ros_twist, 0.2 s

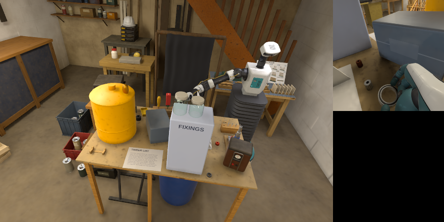R 536 -634 52, 45 50 -74, 73 -68 -2, 25, tips 16 19 107, 16 74 107, 7 45 62, -10 43 56, -22 42 51. Base. Camera 1801 -569 1038, -81 -13 -57, -19 98 5

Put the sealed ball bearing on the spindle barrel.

twist: {linear: {x: -0.021, y: 0.025, z: 0.068}, angular: {x: 0.29, y: -0.25, z: 0.10}}
gripper: {position: 0.010}
thumb: {thumb_x: 0.000, thumb_y: 0.000, thumb_z: 0.000}
index: {index_x: 0.000, index_y: 0.000, index_z: 0.000}
middle: {middle_x: 0.000, middle_y: 0.000, middle_z: 0.000}
ring: {ring_x: 0.000, ring_y: 0.000, ring_z: 0.000}
little: {little_x: 0.000, little_y: 0.000, little_z: 0.000}
cmd_vel: {linear: {x: 0.000, y: 0.000}, angular: {z: 0.00}}
